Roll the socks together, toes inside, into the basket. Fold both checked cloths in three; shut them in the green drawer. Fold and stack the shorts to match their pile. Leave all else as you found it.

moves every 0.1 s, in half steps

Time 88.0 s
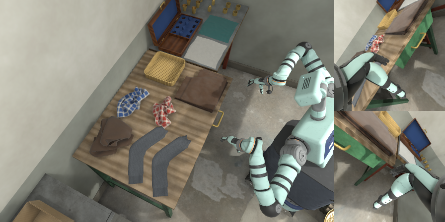C560 R628826473500600500427500568081t513490603i518589604m503590605e697780512 L572809369500600500573500432081t513510603i518411604m503410605e606799290

R502498500 L502496500
R504490499e502492498 L504490499
R504476499500500502500e508466490 L506476499500500502500e504474497
R505460497e515444485 L507462496e507454492
R505448497502500502500e518432480 L507450496502500502500e507440492
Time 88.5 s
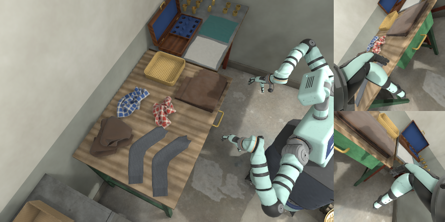C560 R628819473499600501427499568081t513490603i518589604m503590605e699772510 L573803369499600501573501432081t513510603i518411604m503410605e607794289

R505442497e518426478 L505440497e507428492
R504446499e516434480 L504444497e503432495
R500454502e515442483 L502454502e502438498
R500460502e513448483 L501460504e503440495
R502458502e511448485 L502458502e504440497
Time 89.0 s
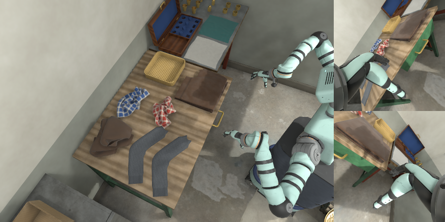C560 R628806473499600501427499568081t513490603i518589604m503590605e703753504 L573789369499600501573501432081t513510603i518411604m503410605e609776287

R502458502e511450485 L502456500e504444497
R502464500e507458486 L502462500e502450498
R502464500e507456486 L502462502e500448498
R502458502e509446484 L502454502e500440500
R502462502498500500500e509448484 L502458502498500500500e500440500
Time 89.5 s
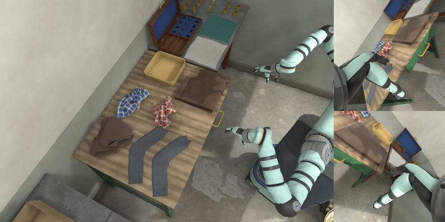C560 R628796473500600501427499568081t513490603i518589604m503590605e706739500 L573779369500600501573501432081t513510603i518411604m503410605e610761286

R500472502e505456485 L502470502e502444500
R500488502e500472490 L500484502e500466500
R500498502500500498500 L500496502500500498500e496490503
L500498502
hold
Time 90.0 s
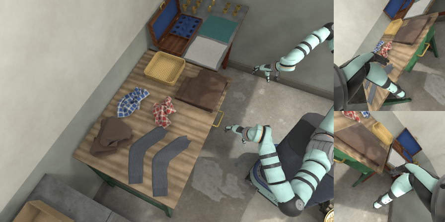C560 R628794473501600500427501568081t513490603i518589604m503590605e706732497 L572777370501600500573499432081t513510603i518411604m503410605e610754286

R504492499500500502500
hold
B501501500
B503505502
B506512504
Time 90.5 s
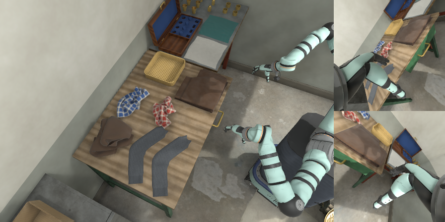C560 R627793473500600500427500568081t513490603i518589604m503590605e705732497 L571776369500600500573500432081t513510603i518411604m503410605e609754285

B509518505
B513524507
R497496496 B516531510
B519537512
B521541513
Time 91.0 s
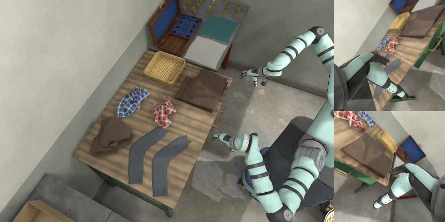C560 R608793465500600500425500566081t513490603i518589604m503590605e685732491 L556776359500600500575500434081t513510603i518411604m503410605e596754276

B524546514
B526550515
B528554516
B529557518
B530559519
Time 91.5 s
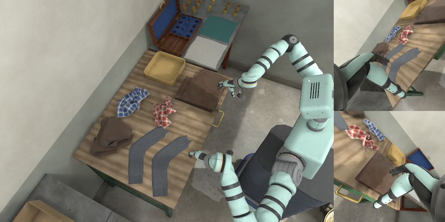C560 R568793444500600500420500561081t513490603i518589604m503590605e648732478 L524776335501600500580499440081t513510603i518411604m503410605e572754258

B531561519
B532563519
B532563519
B532562519
B531561519
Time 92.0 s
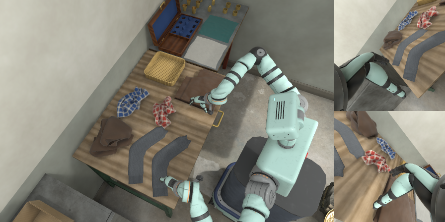C560 R527793419500600500416500554081t513490603i518589604m503590605e605732459 L491776307501600500584500446081t513510603i518411604m503410605e545754234

B531559518
B529557517
B527554517
B526550516
B524546514
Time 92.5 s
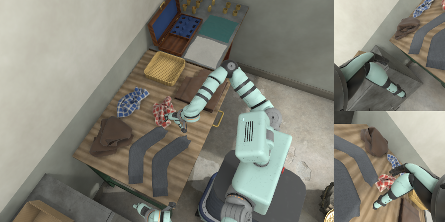C560 R493793395500600500413500549081t513490603i518589604m503590605e567732439 L464776281501600500587500451081t513510603i518411604m503410605e522754211

B521541512
B519536511
B516530510
B512524508
B509518505
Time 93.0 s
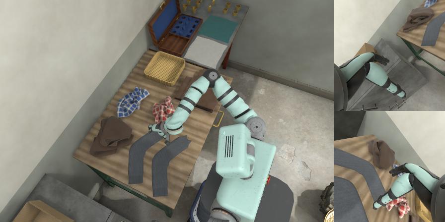C560 R474793380500600500411500546081t513490603i518589604m503590605e545732426 L449776265501600500589499455081t513510603i518411604m503410605e509754196

B506512503
hold
hold
hold
hold
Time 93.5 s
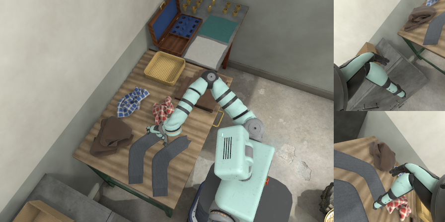C560 R472793379500600500411500545081t513490603i518589604m503590605e541732424 L448776264500600500589500455081t513510603i518411604m503410605e507754193

hold
hold
hold
hold
hold
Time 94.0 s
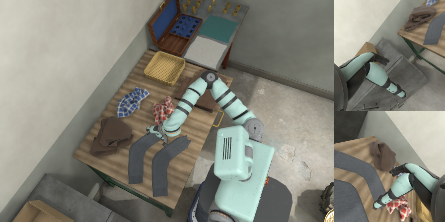C560 R472793378500600500411500545081t513490603i518589604m503590605e541732424 L448776263501600500589500455081t513510603i518411604m503410605e507754193

hold
R504500497498500498500
R506504491491502496500
R511508483484502493500e500504502
R516510478478504492500e500506502
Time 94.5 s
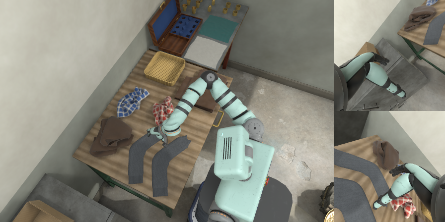C560 R474795375504600492412507546081t513490603i518589604m503590605e541733424 L448776263501600500589500455081t513510603i518411604m503410605e507754193

R518512470469506488500e499512506
R520512461460508486500e499516506
R523508452454512483500e502518510
R525504444447514481500e502520510
R524494438440518478500e502522510
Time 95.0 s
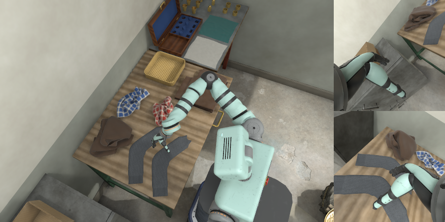C560 R479797361516585451421541545081t513490603i518589604m503590605e542736426 L448776263500600500589500455081t513510603i518411604m503410605e507754193

R520482432433524475500e505524513
R516468431427528474500e505528513
R507452435420534472500e507530515
R494436444415540467500e509526514
R481424459413546463500e509530514
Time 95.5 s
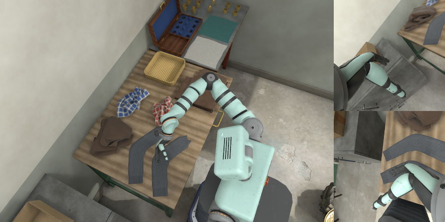C560 R480783342507525404451585519081t513490603i518589604m503590605e543742429 L448776263500600500589500455081t513510603i518411604m503410605e507754193

R466416476410554460500e512532516
R451414500409558456500e512536516
R438416527408562452500e513536516
R430428554409564448500e513538516
R423448580408568444500e515540515
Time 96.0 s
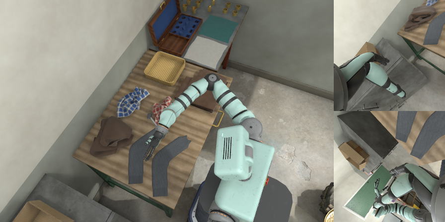C560 R461760348447457427488589456081t513490603i518589604m503590605e547750433 L448776263501600500589500455081t513510603i518411604m503410605e507754193

R423472600410570439500e515538513
R432490614413568439500
R448500619418564440500
R466504620418560440500e523518513
R483516612422556439500e523516513
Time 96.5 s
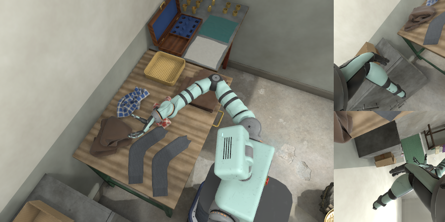C560 R444760382402479507485538409081t513490603i518589604m503590605e552756437 L448776263501600500589500455081t513510603i518411604m503410605e507754193

R499530600426550440500e523514512
R513538583430546441500e521510510
R525544570432542441500e518508508
R534556556436538440500e518514508
R543568548440536437500e516516507
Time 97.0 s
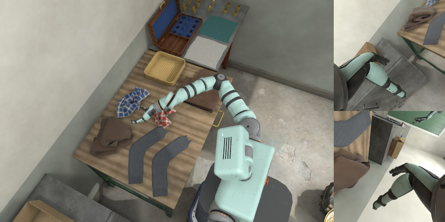C560 R450777403422551536455494411081t513490603i518589604m503590605e559760440 L448776263500600500589500455081t513510603i518411604m503410605e507754193

R552582542443534434500e513522505
R560586534450532435500e515526505
R564578523454528438500e513524503
R562564513460524445500e509522502
R559548506465518452500e506520501
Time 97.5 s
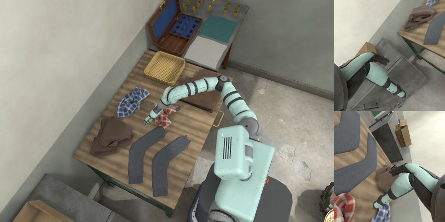C560 R468800410473595517429493430081t513490603i518589604m503590605e563766442 L448776263500600500589500455081t513510603i518411604m503410605e507754193

R552534503471514459500e506516501
R545524499477510466500e502512500
R535516499482506475500e502510500
R524508499488504482500e502508500
R516504499494502489500
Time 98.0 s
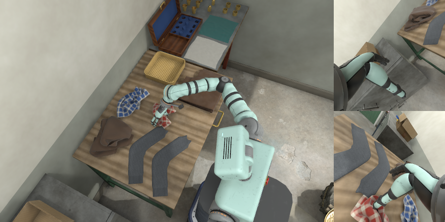C560 R478805409499600501423500437081t513490603i518589604m503590605e565769442 L448776263501600500589500455081t513510603i518411604m503410605e507754193

hold
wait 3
R502496500
R504494499
hold
hold
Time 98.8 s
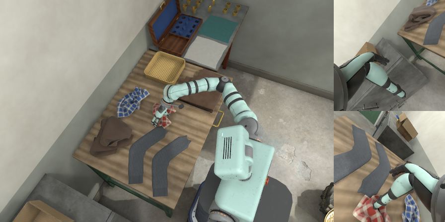C560 R478805409500600500423500437081t513490603i518589604m503590605e566769442 L448776263500600500589500455081t513510603i518411604m503410605e507754193

hold
L502502510500506500500t500495501i500505501m500505500
L501508522500512500500t500490501i500510501m500511500
L501512533500516500500t500489501i500512501m500512500
L501516543500520500500t500488500i500512500m500512500
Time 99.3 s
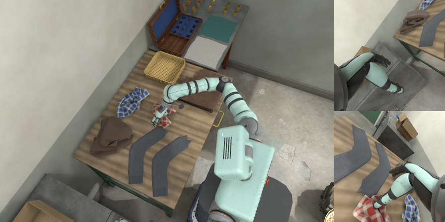C560 R478805409500600500423500437081t513490603i518589604m503590605e566769442 L447779269501600500584499446065t513500605i518422606m503422605e505752195

L500518549500524502500t500496500i500500499m500501500
L501520553500528502500t500490500i500505500m500503500
L501520553502528500500t500498500i500502500m500502500
L499520553502526500500t500496500i500506500m500505500
L499520553502528502500m500505500
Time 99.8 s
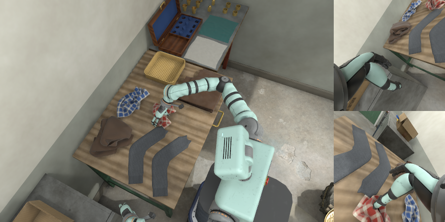C560 R478805409500600501423500437081t513490603i518589604m503590605e566769442 L446785284501600499568499427052t513492605i518429605m504427605e499742201

L501522553500528502500t500487499i500508500
L501522553500526500500t500499500i500501500
L501522555502528500500i500499500
L501522555502528502500
L499520553502526502500
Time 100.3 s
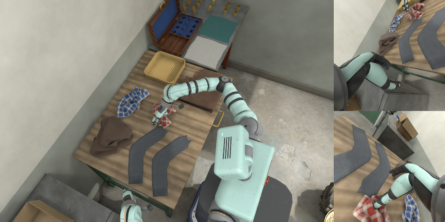C560 R478805409500600500423500437081t513490603i518589604m503590605e566769442 L446792299500600499546499411047t513490605i518431605m504430605e491729215

L499520553502528500500
L501522553502528500500
L501522555502528502500
L499520555502526502500
L499522553500526500500
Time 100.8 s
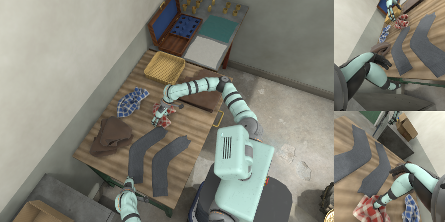C560 R478805409500600500423500437081t513490603i518589604m503590605e566769442 L445799314500600499522499402048t513491605i518430605m504430605e482726231

L501522553500528500500
L501520551502526502500
L499516545502522502500
L501512535502518500500
L503510524502514500500
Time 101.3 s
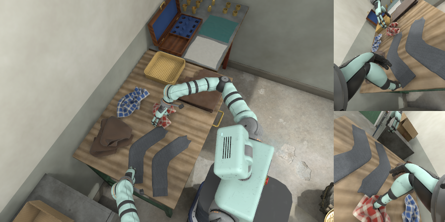C560 R478805409500600500423500437081t513490603i518589604m503590605e566769442 L444805327500600500500500400048t513491605i518430605m504430605e475732243

L502504512
hold
Le496512499
hold
L502498500
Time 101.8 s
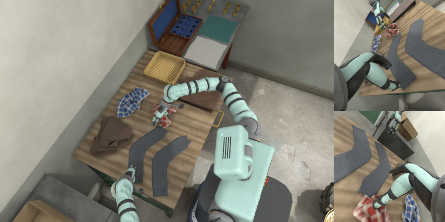C560 R478805409500600500423500437081t513490603i518589604m503590605e566769442 L444805328500600500499500400048t513491605i518430605m504430605e473735244

L502496500
L501494496498500502500
L495488485498498502500
L488478470497494505500
L481468457495492507500e516476478
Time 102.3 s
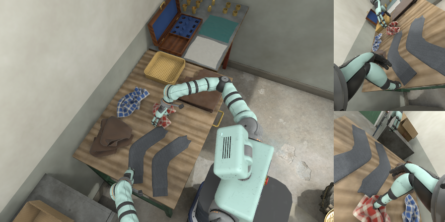C560 R478805409500600500423500437081t513490603i518589604m503590605e566769442 L442802323497600498502498400048t513491605i518430605m504430605e475733242

L475460442495488507500e520472471
L475454430495484507500e526476458
L477450419495480507500e532478448
L479448408497478507500e539482441
L486450405501476504500e543490434
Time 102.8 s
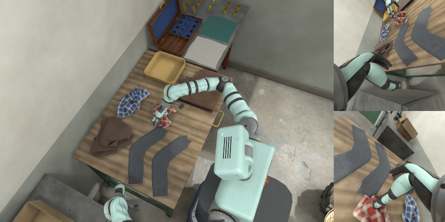C560 R478805409500600500423500437081t513490603i518589604m503590605e566769442 L435790301492600495520497402048t513491605i518430605m504430605e484726227

L496458405504474499500e544506429
L506470411507476494500e542522428
L517486425511478492500e537540431
L525500444516482487500
L526514466519488484500e516572448
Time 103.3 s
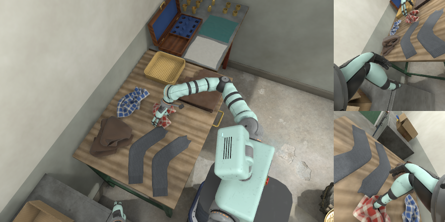C560 R478805409500600500423500437081t513490603i518589604m503590605e566769442 L438786282499600506539506408048t513491605i518430605m504430605e496736206

L510528479518490486500e501582465
L486542491516492490500e486588482
L470556504513494493500e471594500
Re498504498 L467564529509500494500e457596519
L476564560507506496500e445590540
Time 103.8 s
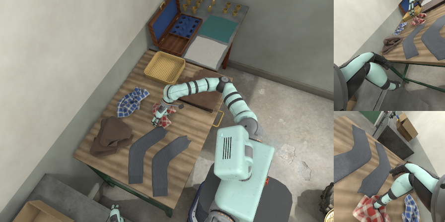C560 R478805409500600501423500437081t513490603i518589604m503590605e566769442 L432801285508598519543514411048t513491605i518430605m504430605e491762203

L488562586504514497500e437576558
L500554604500520500500e434562573
L510544614496522503500e435548581
L518532615493524506500e439532588
L523524610489526508500e445518589
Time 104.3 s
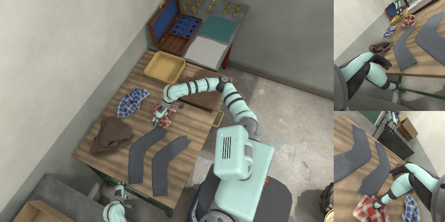C560 R478805409500600501423500437081t513490603i518589604m503590605e566769442 L433815315511598513524510403048t513491605i518430605m504430605e473777222

L525516601488524511500e453504586
L526510586488522513500e461496578
L523504571490520512500e471492567
L520502555492516512500e479492557
L515500540494512509500e485492544
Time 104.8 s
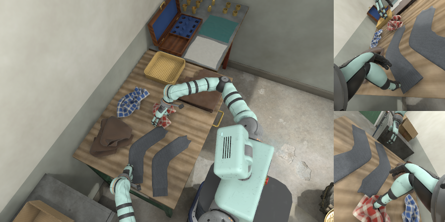C560 R478805409500600500423500437081t513490603i518589604m503590605e566769442 L439818335502600501504501400048t513491605i518430605m504430605e464775242

L511498524495506507500e490494531
L506498511
L502496502500502502500
hold
hold
hold
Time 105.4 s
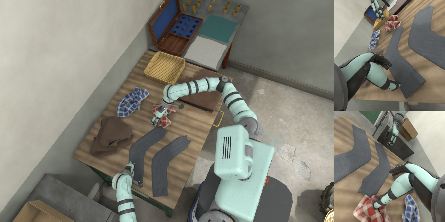C560 R478805409500600500423500437081t513490603i518589604m503590605e566769442 L439818337500600500502500400048t513491605i518430605m504430605e462775245

hold
L504496499
L504494497
hold
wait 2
R495504495t500505501i500495501m500495500
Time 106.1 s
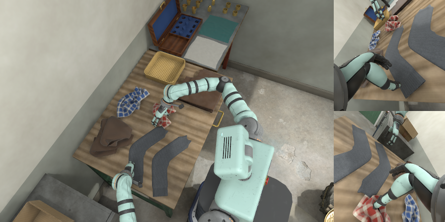C560 R478805409500600500423500437081t513490603i518589604m503590605e566769442 L440818337500600500502500400048t513491605i518430605m504430605e462774245

R485512489t500510501i500490501m500489500 L504500499
R480520484t500511501i500488501m500488500 L502504500
R475528481t500512500i500488500m500488500 L502506498
R475534481t500504500i500500499m500499500 L502510498
R476536483t500510500i500495500m500497500 L502514500
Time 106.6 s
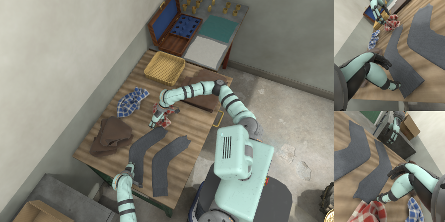C560 R472813405500600500423500437059t513504605i518574605m503575605e559774439 L440820337500600500502500400048t513491605i518430605m504430605e463775245

R481538486t500502500i500498500m500498500 L504516499
R487540488t500504500i500494500m500495500 L504520499
R494542491m500495500 L504522499
R499542496t500512499i500493500 L502524500
R502540500t500501500i500499500 L502526500
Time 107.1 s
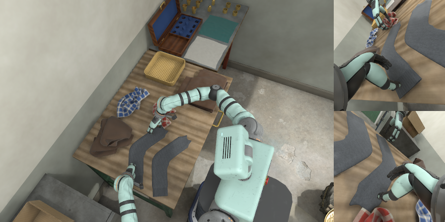C560 R469825403500600500423500437047t513510605i518569605m504571605e556781436 L440827337500600500502500400048t513491605i518430605m504430605e463779245

R502540500 L502528498
R502530498 L502524498
R502522500 L504516499
R502510500 L504508499
hold
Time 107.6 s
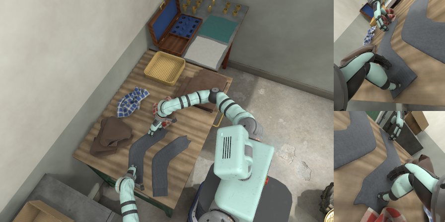C560 R469833403500600500423500437048t513509605i518569605m504570605e556785435 L440833337500600500502500400048t513491605i518430605m504430605e464783246

hold
hold
R502498500
R502500500 L502500500
R502502498 L502502500
R502504498 L502502500
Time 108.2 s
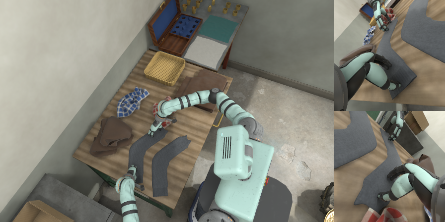C560 R469834403500600500423500437048t513509605i518569605m504570605e556786435 L440834337500600500502500400048t513491605i518430605m504430605e464783246

R502504500 L502502500
R504504499 L502502500
R504502499 L502502500
R502502500 L502502498
R502504500 L502502498
